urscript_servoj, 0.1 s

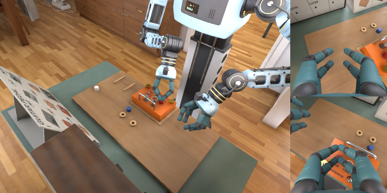R joints 13 8 -55 115 -1 -84 118, 404 63 114, 50 29 -82, 50 -87 0, 0, tips 18 -6 130, 19 6 131, -19 5 131, -19 -8 131. L joints 22 74 -53 129 33 -44 131, 449 217 120, 58 -27 -77, -42 -91 0, 24, tips 19 20 131, 19 -21 131, -19 -20 131, -19 20 131. Torso joints 706. Base. Camera 875 367 665, -54 -46 -71, -68 73 5
servoj([0.2230, 0.1337, -0.9587, 2.0032, -0.0171, -1.4663, 2.0603]) # right
rq_move(255) # right
set_thumb([0.018, -0.006, 0.130]) # right
set_index([0.019, 0.006, 0.131]) # right
set_middle([-0.019, 0.005, 0.131]) # right
set_ring([-0.019, -0.008, 0.131]) # right
servoj([0.3891, 1.2968, -0.9324, 2.2549, 0.5774, -0.7646, 2.2905]) # left
rq_move(200) # left
set_thumb([0.019, 0.020, 0.131]) # left
set_index([0.019, -0.021, 0.131]) # left
set_middle([-0.019, -0.020, 0.131]) # left
set_ring([-0.019, 0.020, 0.131]) # left
set_torso([0.706])
set_base([0.000, 0.000, 0.0000])

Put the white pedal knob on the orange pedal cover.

servoj([0.2415, 0.1287, -0.9258, 2.0610, 0.0025, -1.5446, 2.0480]) # right
set_thumb([0.018, -0.004, 0.129]) # right
set_index([0.019, 0.003, 0.129]) # right
set_middle([-0.019, 0.001, 0.129]) # right
set_ring([-0.019, -0.005, 0.129]) # right
set_base([0.000, 0.000, -0.0001])
